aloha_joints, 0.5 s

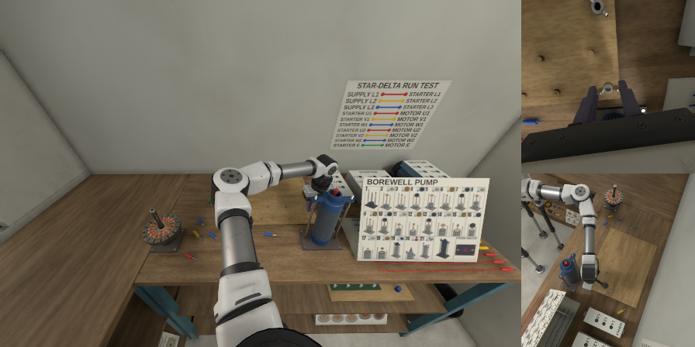R joints -35 96 99 86 84 81 -73, 810 -77 56, 1 1 -100, 37 -93 0, 34. Torso joints 636. Base. Camera 255 21 623, 78 19 -59, 24 -97 0
[-0.603, 1.682, 1.734, 1.508, 1.463, 1.414, -1.271, 0.31, 0.636, 0.000, 0.000, 0.000]

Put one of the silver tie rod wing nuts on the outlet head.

[-0.652, 1.850, 1.575, 1.573, 1.299, 1.566, -1.268, 0.19, 0.636, 0.000, 0.000, 0.000]
